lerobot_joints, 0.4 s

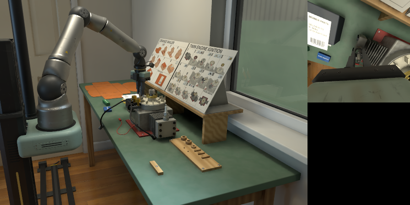R joints -57 37 -40 99 29 54 158, 506 248 138, 0 0 -100, 46 -89 0, 19. Torso joints 489. Base. Camera 42 -1212 539, 33 90 -29, 94 -35 0
{"j1.pos": -57.4, "j2.pos": 37.1, "j3.pos": -40.4, "j4.pos": 99.4, "j5.pos": 29.0, "j6.pos": 54.1, "j7.pos": 157.6, "grip.pos": 18, "t1.pos": 489.3, "forward.pos": 0.0, "left.pos": 0.0, "turn_left.pos": 0.0}

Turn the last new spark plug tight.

{"j1.pos": -49.4, "j2.pos": 34.2, "j3.pos": -28.9, "j4.pos": 99.1, "j5.pos": 20.1, "j6.pos": 52.2, "j7.pos": 116.6, "grip.pos": 30, "t1.pos": 489.3, "forward.pos": 0.0, "left.pos": 0.1, "turn_left.pos": 0.0}
